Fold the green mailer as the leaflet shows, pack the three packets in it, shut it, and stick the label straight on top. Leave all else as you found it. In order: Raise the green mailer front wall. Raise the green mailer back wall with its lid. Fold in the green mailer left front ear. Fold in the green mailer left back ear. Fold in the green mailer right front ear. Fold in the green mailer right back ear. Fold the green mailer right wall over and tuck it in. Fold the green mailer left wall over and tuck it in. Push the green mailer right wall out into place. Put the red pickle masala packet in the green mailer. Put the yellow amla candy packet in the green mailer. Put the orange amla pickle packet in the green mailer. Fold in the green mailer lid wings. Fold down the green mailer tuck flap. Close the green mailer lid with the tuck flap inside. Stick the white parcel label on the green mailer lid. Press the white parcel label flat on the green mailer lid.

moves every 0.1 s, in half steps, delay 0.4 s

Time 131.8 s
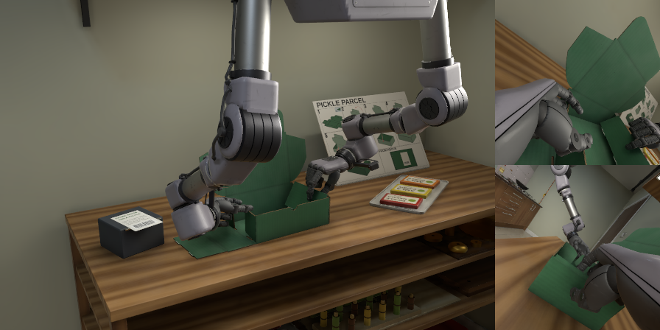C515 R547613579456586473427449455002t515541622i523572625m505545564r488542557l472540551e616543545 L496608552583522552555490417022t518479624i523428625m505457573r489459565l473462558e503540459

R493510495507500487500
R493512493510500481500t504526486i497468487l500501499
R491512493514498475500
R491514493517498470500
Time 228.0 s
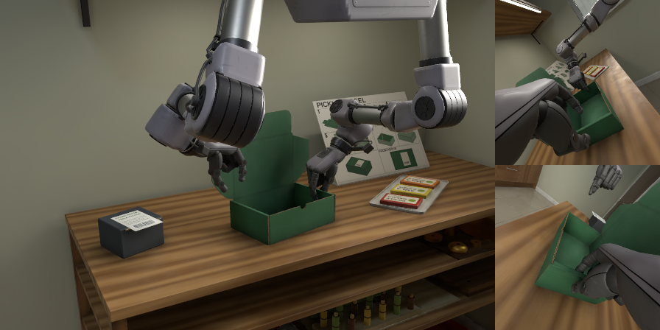C515 R554612583493600498408492462000t515550624i522568625m505545563r488543556l472540551e614541528 L491583529522595522433531433021t515479624i523428625m505456574r489460566l473462559e495526433

R555506513500510498500
R549508509498508498500t503514495i499490498
R529506505498506498500
R512506501
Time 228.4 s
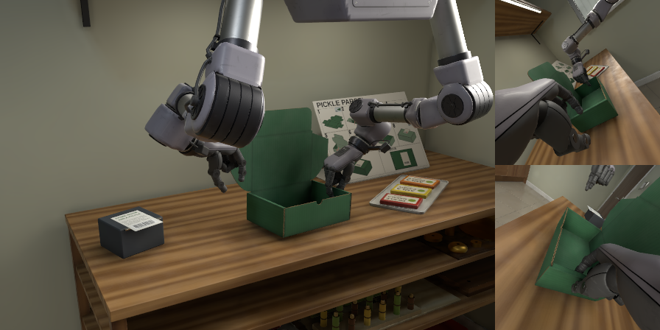C515 R566612586493600498405492470000t514550623i522568625m505545563r488543556l472540551e629538531 L491583529522595522433531433021t515479624i523428625m505456574r489460566l473462559e495526433

hold
hold
R500500500500500500500
hold
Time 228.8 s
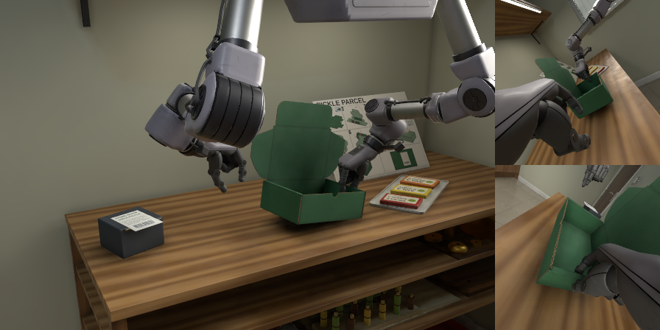C515 R574612588493600498403492476000t514551623i522569625m505545563r488543556l472540551e636535533 L491583529522595522433531433021t515479624i523428625m505456574r489460566l473462559e495526433

hold
hold
R500500500
hold
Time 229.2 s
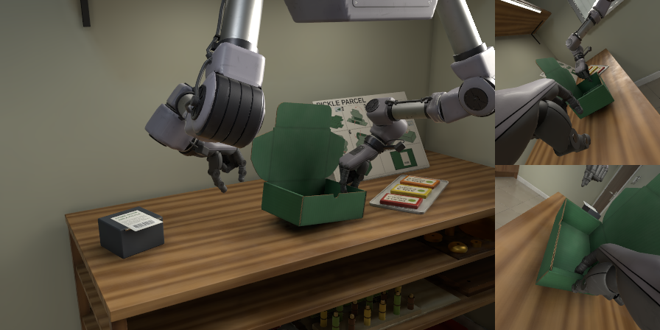C515 R574612588492600498403492476000t514550624i522568625m505546563r488543556l472540551e637535533 L491583529521595522433531433021t515479624i523428625m505456574r489460566l473462559e495526433

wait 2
R500500500500498500500t503513495
R500504500500490498500t502506498i500495499 L492498503500498500500
R500508498500484498500t500499500i500501500m500500501 L484496506
R500508498500486500500m500500501 L480496506502498498500
L482496506502496498500
